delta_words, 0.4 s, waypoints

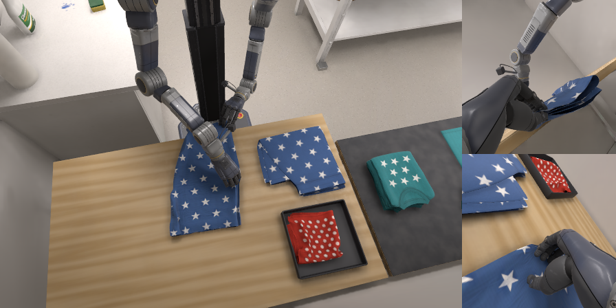R 10 1034 362, 0 100 0, 68 0 -73, 35, tips 15 21 125, 21 72 125, 4 72 125, -13 73 122, -28 74 110. L -26 1046 606, -39 50 -77, 23 87 44, 0, tips 16 -38 125, 21 -50 126, 5 -50 127, -13 -47 122, -28 -49 109. Base. Camera 1852, 1 92 40, 100 -1 0

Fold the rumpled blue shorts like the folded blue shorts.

R right 36 down 3 away 8 ccw 1 open 2t501501499i501503501m500502501r500500500l500500500 L right 33 away 6 tipaway 0 open 1t506457476i497525487m500515491r500500500l500500500 B500500500
